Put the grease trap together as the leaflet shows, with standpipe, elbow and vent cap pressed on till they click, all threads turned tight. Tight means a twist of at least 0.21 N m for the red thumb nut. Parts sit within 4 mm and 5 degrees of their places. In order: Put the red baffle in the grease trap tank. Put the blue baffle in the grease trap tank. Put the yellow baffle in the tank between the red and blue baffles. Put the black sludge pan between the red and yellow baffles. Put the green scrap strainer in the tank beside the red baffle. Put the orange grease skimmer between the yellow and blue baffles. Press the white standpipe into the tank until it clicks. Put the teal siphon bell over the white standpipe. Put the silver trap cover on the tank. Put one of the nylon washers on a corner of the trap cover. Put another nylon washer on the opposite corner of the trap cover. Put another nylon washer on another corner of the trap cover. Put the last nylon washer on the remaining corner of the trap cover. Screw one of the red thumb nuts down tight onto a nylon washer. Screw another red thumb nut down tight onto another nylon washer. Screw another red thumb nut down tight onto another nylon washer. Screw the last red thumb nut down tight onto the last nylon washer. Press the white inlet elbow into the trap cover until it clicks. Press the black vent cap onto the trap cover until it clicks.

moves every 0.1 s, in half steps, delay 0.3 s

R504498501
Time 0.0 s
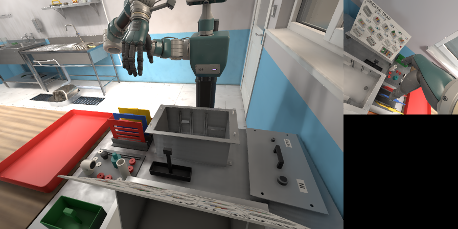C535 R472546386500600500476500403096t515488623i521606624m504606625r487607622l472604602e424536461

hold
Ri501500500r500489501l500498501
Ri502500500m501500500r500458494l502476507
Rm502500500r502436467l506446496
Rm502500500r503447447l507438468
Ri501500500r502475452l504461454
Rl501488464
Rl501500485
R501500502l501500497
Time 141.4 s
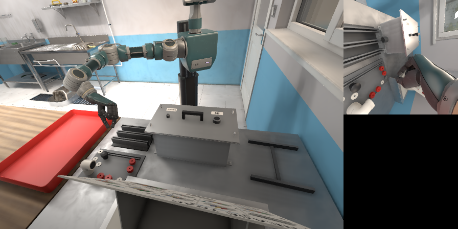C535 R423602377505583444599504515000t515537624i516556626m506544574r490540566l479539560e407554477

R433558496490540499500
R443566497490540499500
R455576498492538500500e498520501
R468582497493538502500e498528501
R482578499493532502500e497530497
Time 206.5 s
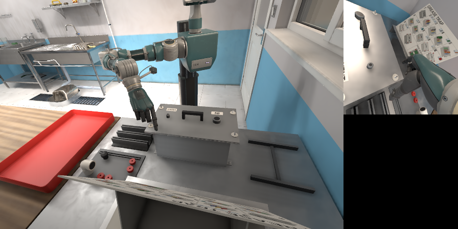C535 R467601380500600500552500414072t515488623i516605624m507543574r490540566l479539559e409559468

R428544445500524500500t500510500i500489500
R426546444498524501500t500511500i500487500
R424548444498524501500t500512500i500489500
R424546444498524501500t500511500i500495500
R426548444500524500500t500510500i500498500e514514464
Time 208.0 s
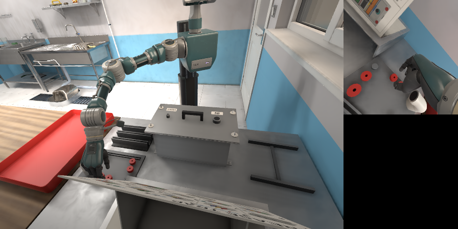C535 R422635344500600500502500400022t515520624i515572625m506543574r490540566l479539560e418569450

hold
hold
R501510502
R501522502t500503500i500499500
R503526505500502500500t500505500i500496500
R501520502t500505500
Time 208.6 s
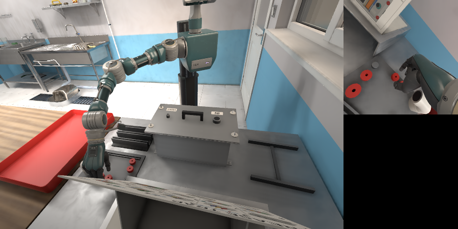C535 R422638344500600500502500400023t515521624i515573625m506543574r490540566l479539560e418570449

R501512504t500505500i500496500
Rt500504500i500496500
R503498503t500504500i500496500
Rt500504500i500496500
Rt500502500i500499500
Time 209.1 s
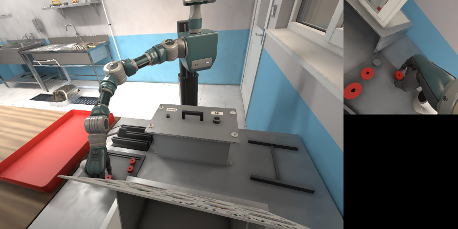C535 R421644344500600500501500400015t515526624i515569625m506543574r490540566l479539560e419571448

Rt501507498i501494498m500500498r500500499l500500498
Rt501511497i502489497m500500497r500500497l501500497
Rt501512496i502488497m500500497
R503496503t501512496i502488497m500500497r500500497l501501497
R503484503500498500500i501488497m500500497r500500497
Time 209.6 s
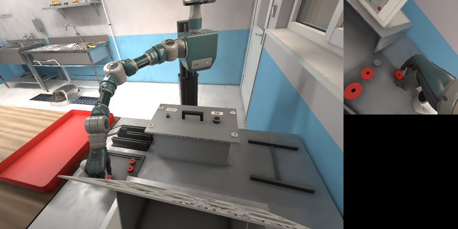C535 R422643344500600500501500400011t515529624i515567625m506543573r490540565l479539559e419572448

R505468504500494500500t501512497m500500497l500500498
R521450506498484499500m500500497r500500497l500500498
R541438509500476500500
R566432510500470500500m500500497r500500497l500501498
R586436511500466500500
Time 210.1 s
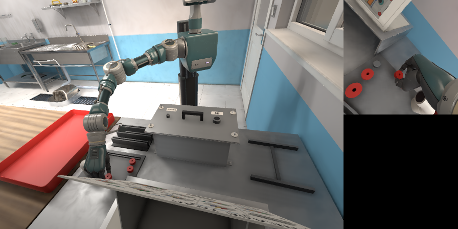C535 R422640344500600500504500400010t515530624i515566625m507543569r490540561l479540555e419571449

R596442514500464500500m500500497r500501498l500501498
R600448515500466500500
R602454516500466500500
R604458514500468500500m500501499r499501499l500501499e512492480
R606460515500468500500
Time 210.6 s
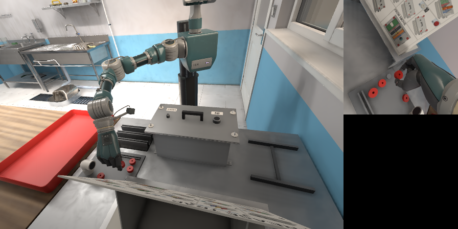C535 R441624347500600500533500405010t515530624i515566625m507544565r491541558l479541552e417567450

R606458515500468500500
R603460516500468500500m500501499r500501499
R604460514501468498500
R606462515501468498500
R606460515500468500500
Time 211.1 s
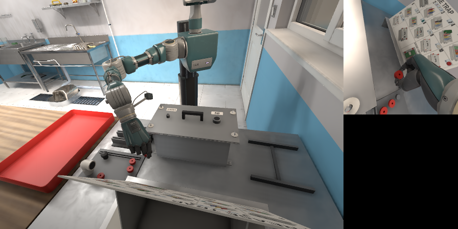C535 R468613350499600500558500419011t515530624i515566625m507544563r490542557l478542551e420566446

R603460516500468500500e539496457
R603460516500468500500e544490454
R604460514500470500500e548492455
R606462515500470500500e555490451
R604462514501468498500
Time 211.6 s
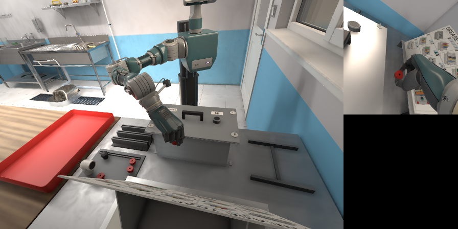C535 R495603353500600500579500439011t515530624i515566625m507545563r490542556l478542551e429566436

R603462516501468498500
R605464517500466500500
R607470517500464500500
R604480514500464500500
R596490514498464499500
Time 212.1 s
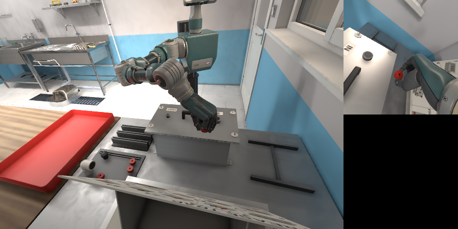C535 R521594357500600500593500464011t515530624i515566625m507545563r490542556l478542551e443563424

R576508511498466499500e567502475
R554522509500472500500e552506483
R528530506500482500500e532512490
R511530505500490500500
R501518502
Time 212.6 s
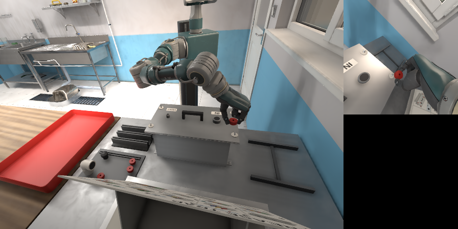C535 R545592359500600500600500495011t515530624i515566625m507545563r490542556l478542551e463563414

R501506502
hold
hold
R502510501502500501500
R501520498504500501500
R502524499
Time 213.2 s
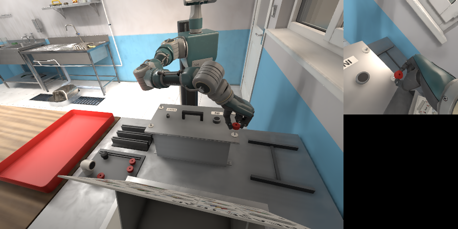C535 R547597360500600500600500502011t515530624i515566625m507545563r490542556l478542551e467565413

R502518501
R501514502500500500500
R501514502
hold
R501502502
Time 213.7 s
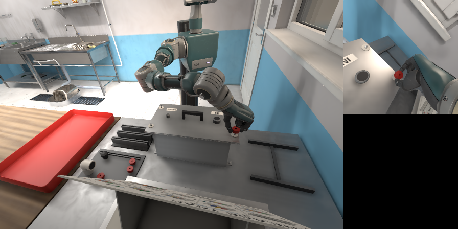C535 R547601359500600502600500502011t515530624i515566625m507545563r490542556l478542551e468567413

R501502502
hold
Rt500509498i501491498r500501500
R501500502t500503499i500497499r500501500
R499498504t500499500i500501500r500499500
R491498504498500499500t500499500i500501500r500499500
R481498503496500501500t500498500i500502500
R475498491496500501500t500497500i500501500
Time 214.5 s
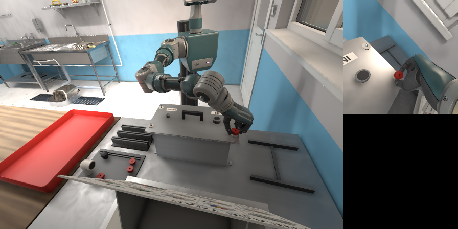C535 R547603359500600502600500502012t515529624i515566625m507545563r490543556l478542551e468568413

R473498478t500493500i500502500m500499502r500500501l500499501
R466500480t500492500i501502499m500499505r500498503
R462500496t500493500m500499506r500499506l501498505
R464498517i502499499m500500506l500499503
R474496532i502496500m500500506r500500503l501499505e461496514
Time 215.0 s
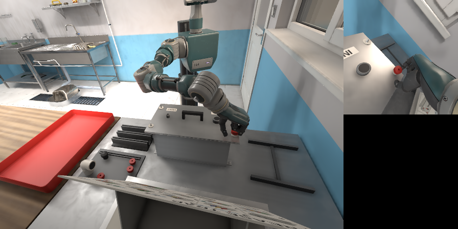C535 R543603356500600500600500502022t515524624i514577626m507545564r490542557l478541551e466568413

R494496544i503493500m500500505r500500502l500499504e470496510
R517498550r500500502l501499504
R537500533i502501501r500500502l500500502
R545502510i501504501m499500501r500500502l500500501
R541502486i500506501r500500502
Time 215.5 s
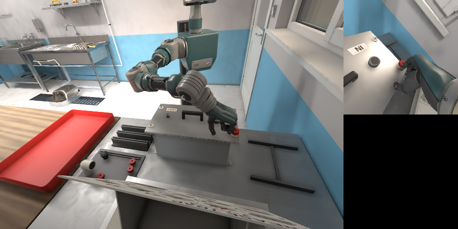C535 R536602361500600500600500501025t515519624i515572624m507544573r490540563l479539558e457567416

R529502471i499510501
R507500458i498511501
R486500461i497505500
R470496479
R465496501i498499500
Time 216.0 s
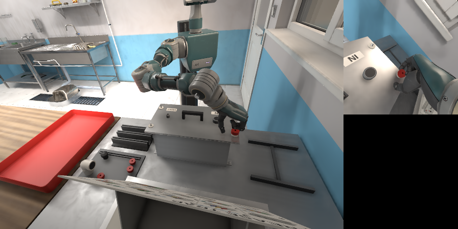C535 R545603360500600501600500502028t515519624i517578626m506544574r490540566l478539559e464568414

R468498518i500496500
R478498533i501492500
R496498545i503490500
R517500550i503493500
R537500533e507498498
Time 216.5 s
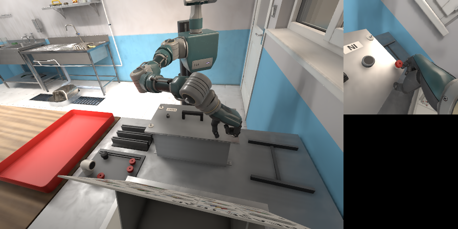C535 R537603356500600500600500501030t515518624i513583625m506544574r490540566l478539559e462568415

R547502511
R541502486i499505501
R529502471i498509501
R509500459i498513502
R490502452i496512501
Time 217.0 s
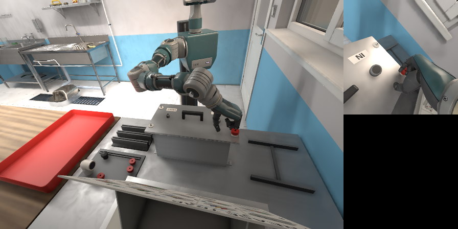C535 R542602364500600500600500502022t515518624i517567624m506544574r490540566l478539559e459568416

R471502471i497503500
R462496496i498499499
R467494520i499496499
R480496536i500494499
R498498543i502493500
